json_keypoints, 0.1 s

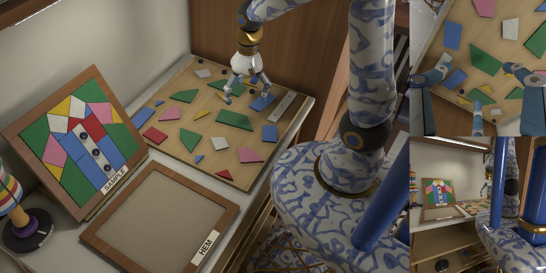R 422 -34 121, 0 0 -100, 94 34 0, 103, tips 0 -60 147, 51 30 147, -51 30 147. Base. Camera -59 680 845, 46 -51 -73, -75 -66 -1
{"arm": {"points": [422.5, -33.7, 241.4, 364.7, -54.7, 121.4, 480.2, -13.1, 121.4], "thumb": [0.0, -60.0, 146.9], "index": [51.2, 29.6, 146.8], "middle": [-51.2, 29.6, 146.8]}, "base": [0.0, 0.0, 0.000]}

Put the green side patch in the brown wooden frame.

{"arm": {"points": [421.7, -34.3, 233.2, 363.8, -55.3, 113.2, 479.7, -13.6, 113.2], "thumb": [0.0, -60.0, 146.3], "index": [51.5, 29.8, 146.7], "middle": [-51.5, 29.7, 146.8]}, "base": [0.0, 0.1, 0.000]}
